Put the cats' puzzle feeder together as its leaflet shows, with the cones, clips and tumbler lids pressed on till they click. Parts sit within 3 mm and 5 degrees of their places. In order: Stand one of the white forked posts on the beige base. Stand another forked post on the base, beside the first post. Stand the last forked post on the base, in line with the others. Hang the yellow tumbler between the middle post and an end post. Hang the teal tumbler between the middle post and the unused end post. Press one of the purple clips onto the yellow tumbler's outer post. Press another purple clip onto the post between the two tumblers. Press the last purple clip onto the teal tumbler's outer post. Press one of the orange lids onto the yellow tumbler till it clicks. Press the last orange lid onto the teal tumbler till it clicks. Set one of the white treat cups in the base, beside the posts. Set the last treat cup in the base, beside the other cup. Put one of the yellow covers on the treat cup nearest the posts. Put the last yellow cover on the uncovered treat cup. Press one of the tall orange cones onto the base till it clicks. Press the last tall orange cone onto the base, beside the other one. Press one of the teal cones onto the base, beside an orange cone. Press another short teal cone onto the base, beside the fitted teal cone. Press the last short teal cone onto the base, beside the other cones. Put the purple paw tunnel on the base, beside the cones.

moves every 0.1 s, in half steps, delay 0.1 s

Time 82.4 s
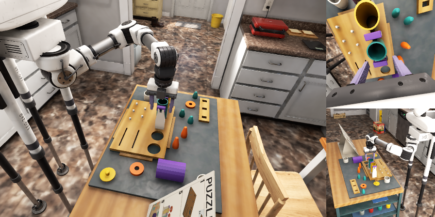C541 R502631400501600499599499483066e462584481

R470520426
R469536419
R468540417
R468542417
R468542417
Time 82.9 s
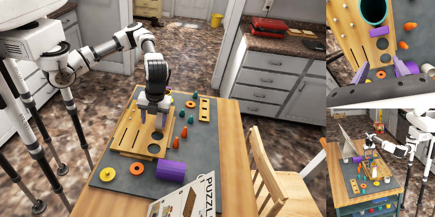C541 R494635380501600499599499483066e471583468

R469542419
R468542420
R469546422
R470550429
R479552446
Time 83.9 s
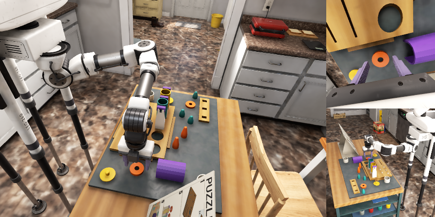C541 R482657350500600499599499484066e483590441

R500514500
R500528500
R500528500
R500518500
hold
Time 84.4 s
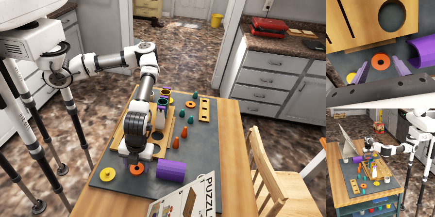C541 R482661350500600499599499483066e484592441

R499504499
hold
R500500500
R501500501500500500460
R500500500500500500460
R500500500500500500460
hold
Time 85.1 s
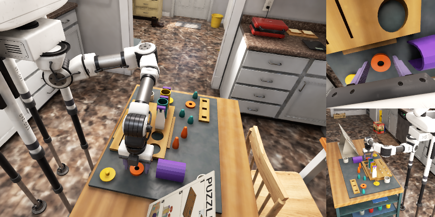C541 R482663350500600499599499483066e484593441

hold
R500500500500500500460
R500496500500500500490
R500474500500500500490
R501448501500500500490
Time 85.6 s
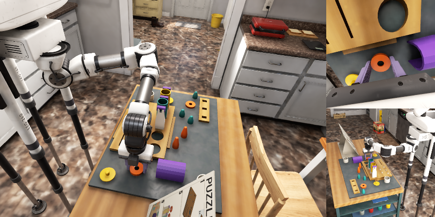C541 R482662350500600499599499483051e484593441

R504424507
R505410517
R511406531
R513410546
R520422564
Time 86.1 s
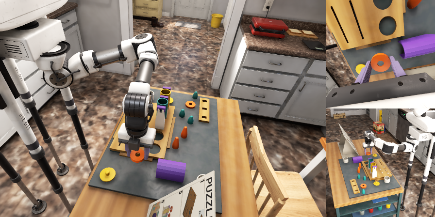C541 R483642354501600498599499483051e480583445

R525436578
R529454591
R530470595
R532476600e462512578
R532478600
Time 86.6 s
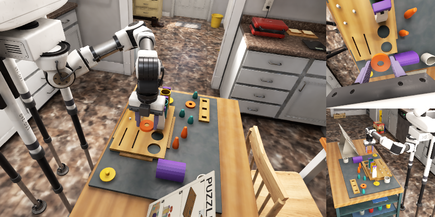C541 R490627375501600498599499483051e471579464

R532478600
R532478600
R530478601
R530480601
R530484598
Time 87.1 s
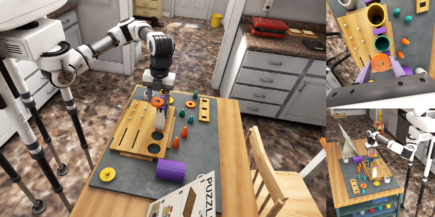C541 R499621402501600499599499483051e460582483

R531492593e448484539
R525506578e453482532
R519518560
R512530536
R507534519
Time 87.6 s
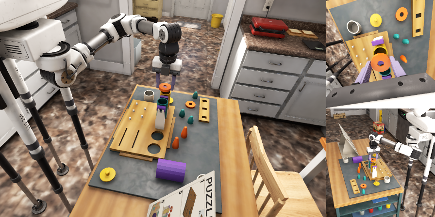C541 R506620424501600499599499483051e448582493

R503522506
R500508500
hold
hold
hold
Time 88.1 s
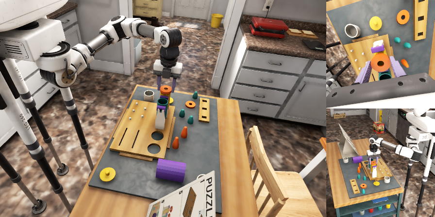C541 R507625427501600499599499483051e447584494

R499502499
R499506499
R500510500
R500510500
R500510500
R500510500
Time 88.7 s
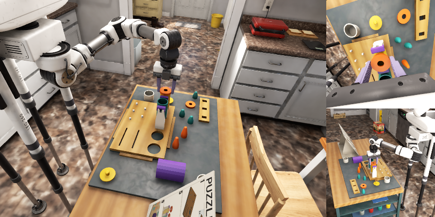C541 R507627426501600499599499483051e447585494

R500510500
R500510500
R500516500
R500518500
R500518500
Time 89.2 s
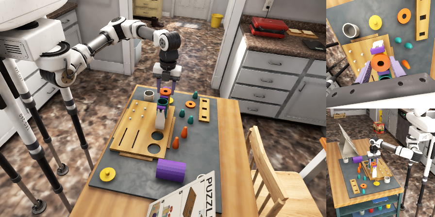C541 R507628426501600499599498483051e447586495

hold
R500512500
R500506500
R500500500
hold
